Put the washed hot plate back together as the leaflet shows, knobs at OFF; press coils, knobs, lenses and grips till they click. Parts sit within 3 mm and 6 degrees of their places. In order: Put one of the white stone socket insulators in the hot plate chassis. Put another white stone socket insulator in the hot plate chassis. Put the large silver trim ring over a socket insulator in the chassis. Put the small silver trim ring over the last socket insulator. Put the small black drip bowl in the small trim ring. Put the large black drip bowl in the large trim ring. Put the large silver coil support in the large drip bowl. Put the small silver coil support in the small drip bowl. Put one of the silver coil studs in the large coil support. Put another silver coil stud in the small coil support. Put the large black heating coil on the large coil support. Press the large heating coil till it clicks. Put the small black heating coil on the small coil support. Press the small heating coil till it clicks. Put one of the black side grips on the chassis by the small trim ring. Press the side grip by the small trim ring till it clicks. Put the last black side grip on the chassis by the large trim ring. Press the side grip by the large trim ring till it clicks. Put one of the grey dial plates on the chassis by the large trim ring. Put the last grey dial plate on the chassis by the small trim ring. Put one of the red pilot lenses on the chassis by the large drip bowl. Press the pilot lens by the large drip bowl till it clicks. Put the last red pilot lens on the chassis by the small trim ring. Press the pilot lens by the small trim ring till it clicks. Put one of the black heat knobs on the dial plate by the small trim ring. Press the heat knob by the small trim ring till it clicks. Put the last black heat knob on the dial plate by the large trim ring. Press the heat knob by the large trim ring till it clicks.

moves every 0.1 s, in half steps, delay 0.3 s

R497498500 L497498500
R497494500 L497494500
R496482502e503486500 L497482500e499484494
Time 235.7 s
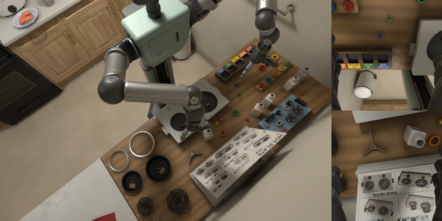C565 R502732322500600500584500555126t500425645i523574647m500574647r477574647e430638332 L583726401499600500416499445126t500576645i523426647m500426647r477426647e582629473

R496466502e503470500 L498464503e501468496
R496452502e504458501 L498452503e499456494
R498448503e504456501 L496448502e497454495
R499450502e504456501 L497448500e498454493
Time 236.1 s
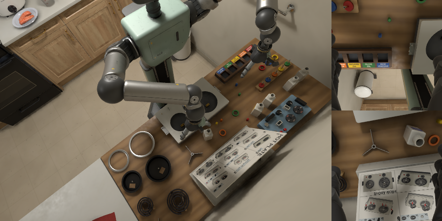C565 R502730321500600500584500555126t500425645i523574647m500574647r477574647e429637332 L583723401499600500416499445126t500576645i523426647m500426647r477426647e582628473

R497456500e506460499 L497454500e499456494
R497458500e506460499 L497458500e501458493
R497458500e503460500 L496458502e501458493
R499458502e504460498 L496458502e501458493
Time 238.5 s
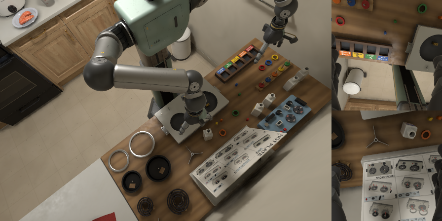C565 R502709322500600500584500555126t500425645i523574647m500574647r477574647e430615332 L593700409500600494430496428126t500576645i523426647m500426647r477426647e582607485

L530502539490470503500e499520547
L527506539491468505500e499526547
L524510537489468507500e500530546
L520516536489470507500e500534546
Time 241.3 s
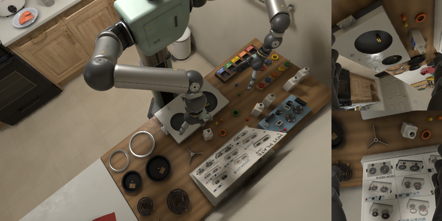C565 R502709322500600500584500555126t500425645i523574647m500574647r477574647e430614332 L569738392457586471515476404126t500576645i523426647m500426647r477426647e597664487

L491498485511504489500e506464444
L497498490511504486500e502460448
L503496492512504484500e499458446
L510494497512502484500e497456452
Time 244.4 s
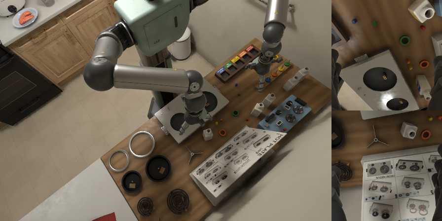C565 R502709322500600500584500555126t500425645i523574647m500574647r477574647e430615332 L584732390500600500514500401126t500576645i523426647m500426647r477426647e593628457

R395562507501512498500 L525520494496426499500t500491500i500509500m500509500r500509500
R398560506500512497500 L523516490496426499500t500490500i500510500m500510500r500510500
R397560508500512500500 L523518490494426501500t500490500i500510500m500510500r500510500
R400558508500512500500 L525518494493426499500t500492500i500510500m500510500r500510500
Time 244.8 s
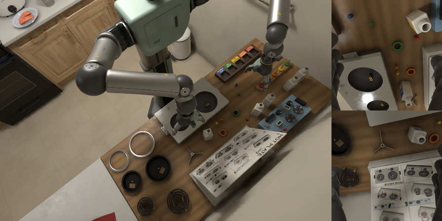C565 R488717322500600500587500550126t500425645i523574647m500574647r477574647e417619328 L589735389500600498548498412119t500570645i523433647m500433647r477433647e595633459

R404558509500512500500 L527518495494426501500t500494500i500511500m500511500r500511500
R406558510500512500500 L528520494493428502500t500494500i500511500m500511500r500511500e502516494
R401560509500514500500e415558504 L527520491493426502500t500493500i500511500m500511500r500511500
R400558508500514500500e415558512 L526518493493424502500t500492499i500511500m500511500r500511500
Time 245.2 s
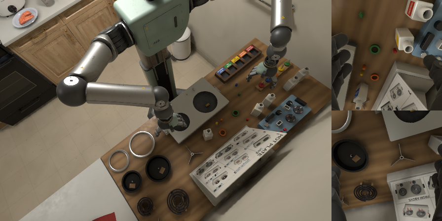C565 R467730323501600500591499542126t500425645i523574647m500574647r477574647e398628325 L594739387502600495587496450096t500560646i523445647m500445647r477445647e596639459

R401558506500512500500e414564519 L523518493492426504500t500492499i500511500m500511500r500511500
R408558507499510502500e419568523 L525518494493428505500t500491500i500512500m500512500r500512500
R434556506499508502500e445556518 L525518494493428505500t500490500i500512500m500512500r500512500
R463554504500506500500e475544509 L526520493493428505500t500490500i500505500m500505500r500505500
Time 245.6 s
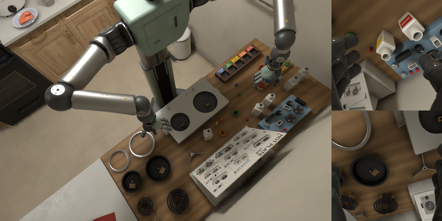C565 R445744325501600500595499532126t500425645i523574647m500574647r477574647e378641328 L600744384503600491600497505075t500552645i523459647m500459647r477459647e597643460

R486534502500504500500e494526501 L528522494492426507500t500490500i500505500m500505500r500505500
Re501510498 L526524493492428507500t500490500
L518532499492436507500t500489500
L509538502493448505500t500490499i500507499m500507499r500507499
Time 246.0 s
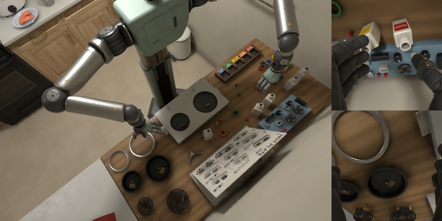C565 R435755325501600500596499528126t500425645i523574647m500574647r477574647e369651331 L606748382504599489583503556055t500541645i523468647m500468647r477468647e598647459

L503522502496470502500t500499500i500501500m500501500r500501500
L499506502497490500500t500499500
L497498500t500499500
hold
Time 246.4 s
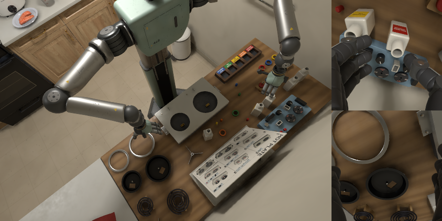C565 R436754325501600500596500528126t500425645i523574647m500574647r477574647e369651331 L609755382505599487556508582041t500532645i523473647m500473647r477473647e598652459

hold
hold
hold
R498498503 L500498503
hold
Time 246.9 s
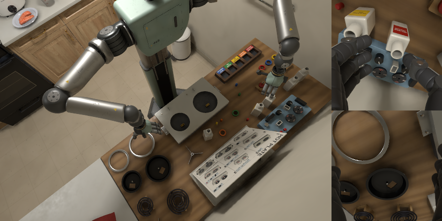C565 R436754325501600500596500528126t500425645i523574647m500574647r477574647e369651331 L609755382505599486556509583042t500531645i523472647m500472647r477472647e598652460

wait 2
R500498503 B499503496
B496512483
B493524465
B490535450
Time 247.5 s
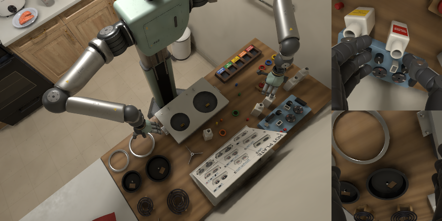C565 R436754325501600500596500528126t500425645i523574647m500574647r477574647e369651332 L609755382505599486556509583042t500531645i523472647m500472647r477472647e599652460

B489542441
B488545438
B488544437
B489538445
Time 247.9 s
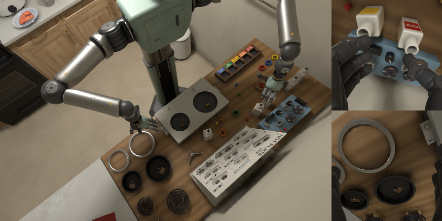C565 R428755337501600500599499516126t500425645i523574647m500574647r477574647e363651355 L607755373504599486565509576042t500531645i523472647m500472647r477472647e608652451

B493527460
B496516476
hold
hold
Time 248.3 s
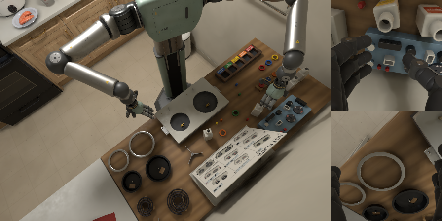C565 R423754355500600499600500501126t500425645i523574647m500574647r477574647e360651378 L605755363501599485576509564042t500531645i523472647m500472647r477472647e615652440

hold
L499496504500500500500
hold
hold
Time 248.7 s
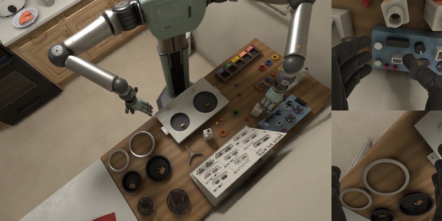C565 R421755359501600500600499497126t500425645i523574647m500574647r477574647e359651385 L603755358500599485579509561042t500531645i523472647m500472647r477472647e617652436

hold
hold
hold
hold
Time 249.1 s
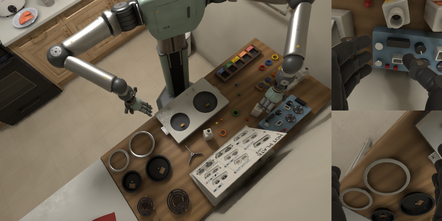C565 R421754359501600500600499497126t500425645i523574647m500574647r477574647e359651385 L603755359500599485579509561042t500531645i523472647m500472647r477472647e617652436

Rt500503500i500497500m500497500r500497500 L534524476
Rt500506500i500494500m500494500r500494500 L570550450
Rt500509500i500491500m500491500r500491500 L587564438
Rt500510500i500490500m500490500r500490500 L581564439
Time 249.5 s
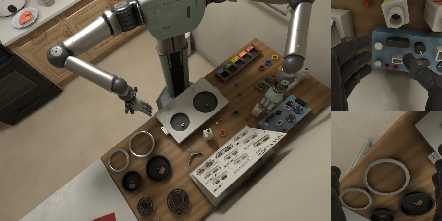C565 R421754359501600500600499497126t500425645i523574647m500574647r477574647e359651385 L604755358500599485579509561042t500531645i523472647m500472647r477472647e616653434

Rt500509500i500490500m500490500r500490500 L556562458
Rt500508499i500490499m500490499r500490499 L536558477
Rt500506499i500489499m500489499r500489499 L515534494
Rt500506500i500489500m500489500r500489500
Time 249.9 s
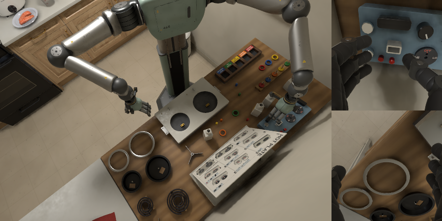C565 R421754359500600500600500497109t500435646i523562647m500562647r477562647e359651385 L621769345500599486579509561042t500531645i523472647m500472647r477472647e607663420

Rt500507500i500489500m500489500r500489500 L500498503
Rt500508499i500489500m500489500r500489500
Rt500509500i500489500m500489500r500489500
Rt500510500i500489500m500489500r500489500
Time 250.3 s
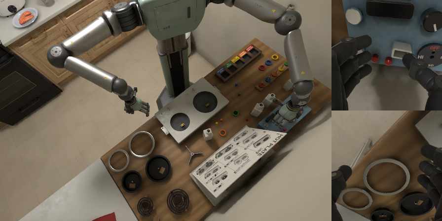C565 R421754359501600500600499497089t500443645i523549646m500549646r477549646e359651386 L624775343500599486579509561042t500531645i523472647m500472647r477472647e605667418

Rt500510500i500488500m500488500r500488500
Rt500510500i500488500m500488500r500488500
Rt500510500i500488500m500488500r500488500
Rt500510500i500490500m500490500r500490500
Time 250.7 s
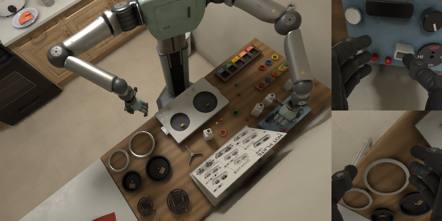C565 R421754359500600500600500497069t500451645i523537646m500537646r477537646e359651385 L624776343500599485579509561042t500531645i523472647m500472647r477472647e605667418

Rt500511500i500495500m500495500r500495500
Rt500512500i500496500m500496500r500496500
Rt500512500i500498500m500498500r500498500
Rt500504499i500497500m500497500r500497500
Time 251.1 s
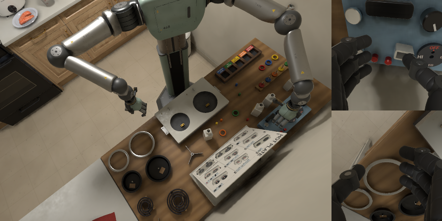C565 R421754359500600500600500497042t500463645i523522647m500522647r477522647e359651386 L624776343500599485579509561042t500531645i523472647m500472647r477472647e605667418

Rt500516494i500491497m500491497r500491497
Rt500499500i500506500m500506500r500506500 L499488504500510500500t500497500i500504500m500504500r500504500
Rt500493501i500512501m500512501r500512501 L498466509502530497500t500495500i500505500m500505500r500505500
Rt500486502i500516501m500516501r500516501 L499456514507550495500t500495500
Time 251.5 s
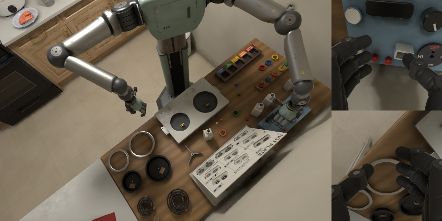C565 R421754359500600500600500497028t500474645i523519646m500519646r477519646e359651385 L624776343500599485579509561042t500531645i523472647m500472647r477472647e605667418

Rt500486501i500514501m500514501r500514501 L497462523508560493500t500496499i500502499m500502499r500502499
Rt500487500i500513500m500513500r500513500 L495472529507564495500t500487496i500507498m500507498r500507498e506480505
Rt500487500i500512500m500512500r500512500 L497472533508566496500t500499500i500501500m500501500r500501500e507488508
Rt500487500i500512500m500512500r500512500 L498474532508564496500t500493498i500504499m500504499r500504499e505488504
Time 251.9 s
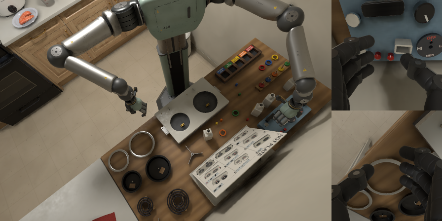C565 R421754359500600500600500497038t500472645i523527647m500527647r477527647e359651385 L624770344500599487590506543034t500527645i523476647m500476647r477476647e606663418

Rt500487500i500512500m500512500r500512500 L496476530507564498500t500504502i500498501m500498501r500498501e503484502
Rt500487500i500512500m500512500r500512500 L498476532508566499500e503486500
Rt500488500i500511500m500511500r500511500 L498476532507566501500e503486502
Rt500491500i500508500m500508500r500508500 L495476532507566501500e506492505
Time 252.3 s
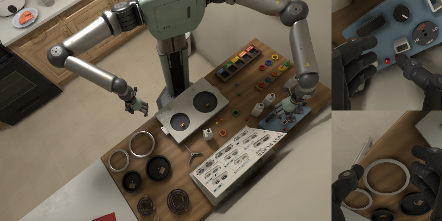C565 R421754359500600500600500497071t500455645i523544647m500544647r477544647e359650385 L624764351499600494600501491023t500521643i523480646m500480646r477480646e609657422

L495472529506566502500t500501500i500499500m500499500r500499500e502492504
L497476533508566503500e500486500
L498476532506566505500
L499480524505554504500
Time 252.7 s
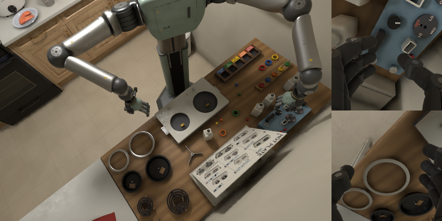C565 R421754359501600500600499497096t500443645i523556647m500556647r477556647e359651385 L623759357497600500583502445029t500524645i523478647m500478647r477478647e611654425

L497488513502526501500
hold
L499498502500500500500
hold
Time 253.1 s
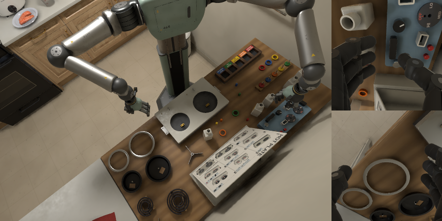C565 R421754359500600500600500497098t500441645i523557647m500557647r477557647e359651385 L623755363496600506554507416030t500525645i523477647m500477647r477477647e611650426

B503499500
B512494500
B524487500
B533482501
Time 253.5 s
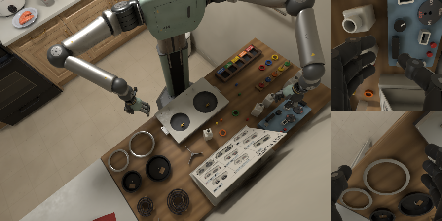C565 R421754359500600500600500497099t500441645i523557647m500557647r477557647e359651385 L623755363496600506553507415030t500525645i523477647m500477647r477477647e611650425

L495502491 B536480501
B530483500
B518490500
hold
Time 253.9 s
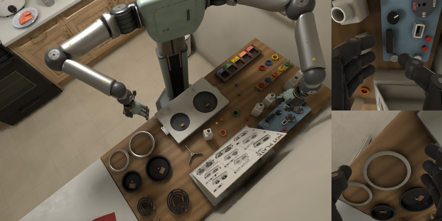C565 R420754351500600499600500497099t500441645i523557647m500557647r477557647e358651375 L621754355495600505553507416030t500525645i523477647m500477647r477477647e608650415

hold
hold
hold
hold
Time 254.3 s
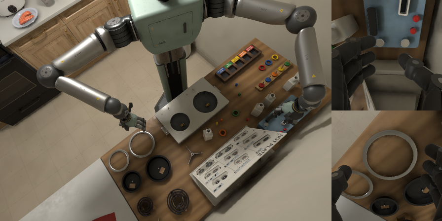C565 R416755338501600500600499497099t500441645i523557647m500557647r477557647e354651366 L618755343496600506553507416030t500525645i523477647m500477647r477477647e608650408

hold
hold
hold
hold
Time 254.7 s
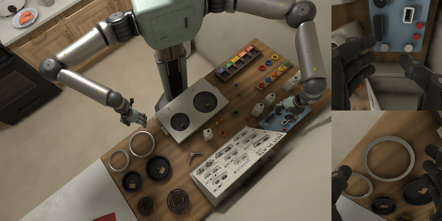C565 R417754341500600499600500497099t500441645i523557647m500557647r477557647e355651366 L619755346495600505553507416030t500525645i523477647m500477647r477477647e607650407

hold
L526528503
L553558501e484554472
L562572503e479568468
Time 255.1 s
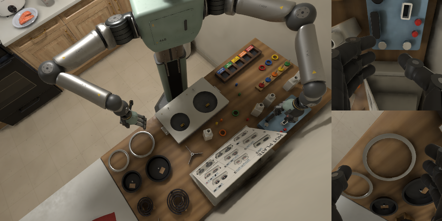C565 R417754340501600500600499497099t500441645i523557647m500557647r477557647e355651366 L618754345496600505553507416030t500525645i523477647m500477647r477477647e607650407

L556566503e472570468
L538558507e472562471
L517548508
L503526505
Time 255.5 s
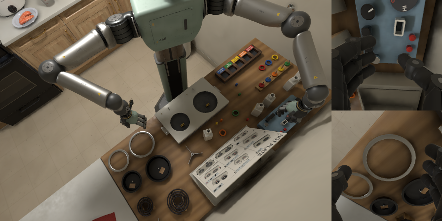C565 R417754340500600500600500497099t500441645i523557647m500557647r477557647e355651366 L627765345495600506553508416030t500525645i523477647m500477647r477477647e604659403

hold
hold
hold
L500498503i500489500r500489500
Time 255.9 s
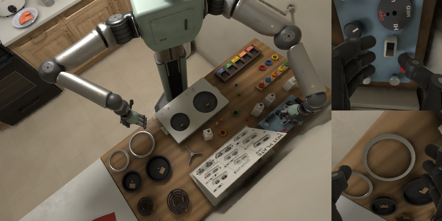C565 R417754340500600500600500497099t500441645i523557647m500557647r477557647e355651366 L633775345495600506553507415030t500525645i523477647m500477647r477477647e600669399

Li500477502r500477502
Li500476502r500476502
Li500475499r500475499
Li500475497r500475497
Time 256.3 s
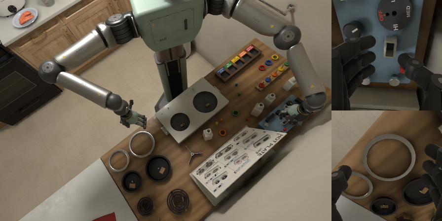C565 R417754340500600500600500497099t500441645i523557647m500557647r477557647e355651366 L633775345496600506553507416030t500525645i523472647m500477647r477472647e600669399

Li500475495r500475495
Li500476493r500476493
Li500478492r500478492
Li500483493r500483493
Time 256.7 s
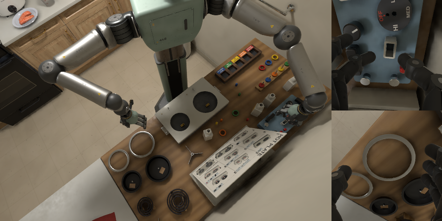C565 R417754340500600500600500497099t500441645i523557647m500557647r477557647e355651366 L633775345496600506553507416030t500525645i523440647m500477647r477440647e600669399

Li500487494r500487494
Li500490495r500490495
Li500491496r500491496
Li500493496r500493496
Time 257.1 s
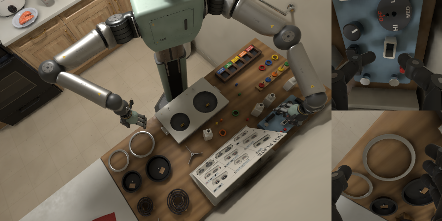C565 R417754340500600500600500497099t500441645i523557647m500557647r477557647e355651366 L633775345496600506553507416030t500524645i523414639m500477647r477414639e600669399

Li500493495r500493495
L497504500i500494496r500494496
L496516499i500496497r500496497
L494524498i500497498r500497498
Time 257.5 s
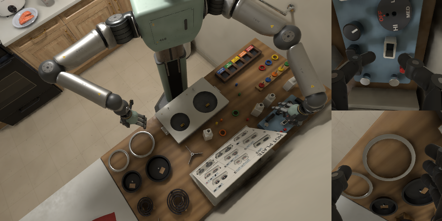C565 R417754340500600500600500497099t500441645i523557647m500557647r477557647e355651366 L633775345496600506553507416030t500525645i523403633m500477647r477403633e600669399

L497526498
L498526499
L496526502
L498518503
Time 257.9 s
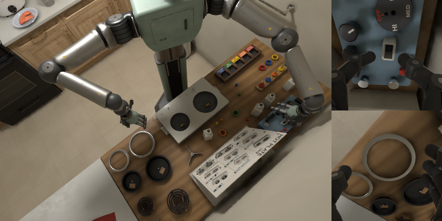C565 R417754340500600500600500497099t500441645i523557647m500557647r477557647e355651366 L632779344495600506553507416030t500525645i523397629m500477647r477397629e597673396

Li500499499r500499499
hold
hold
hold
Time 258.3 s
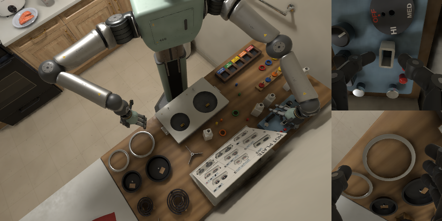C565 R417754340500600500600500497099t500441645i523557647m500557647r477557647e355651366 L632784344495600506553507415030t500525645i523396628m500477647r477396628e594677394

hold
L496498505
hold
L498498506501498498500
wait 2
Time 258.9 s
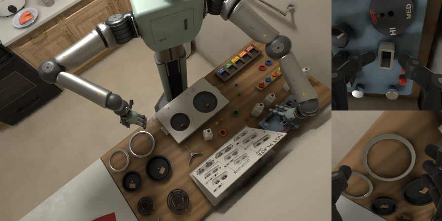C565 R417754340500600500600500497099t500441645i523557647m500557647r477557647e355651366 L632784344496600506553507415030t500525645i523396628m500477647r477396628e594677395

Lt500493500m500508500
hold
L496496505m500507500
hold
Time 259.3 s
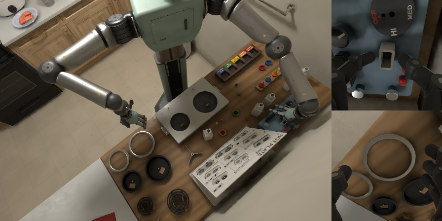C565 R417754340500600500600500497099t500441645i523557647m500557647r477557647e355651366 L632784344496600506554507416030t500525645i523396628m500477647r477396628e594677394

Lt500497500m500504500
Lt500496499m500505499
Lt500495499m500507498
Lm500508497
